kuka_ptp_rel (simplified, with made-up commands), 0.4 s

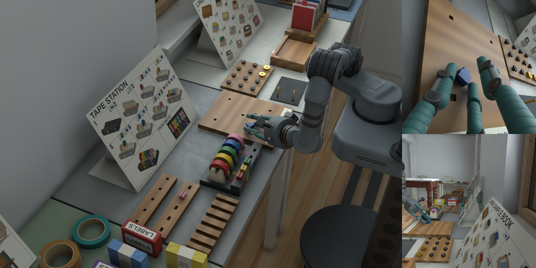R joints 25 -113 55 119 -81 80 -118, 440 109 44, 78 -47 -42, 36 -22 91, 36. Torso joints 665. Base. Camera -14 1418 1232, 33 -67 -67, -90 -44 -1

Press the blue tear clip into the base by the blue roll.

PTP_REL {A1 0.29, A2 -0.27, A3 -0.10, A4 0.12, A5 -0.17, A6 -0.20, A7 0.57}
GRIP(18.7)
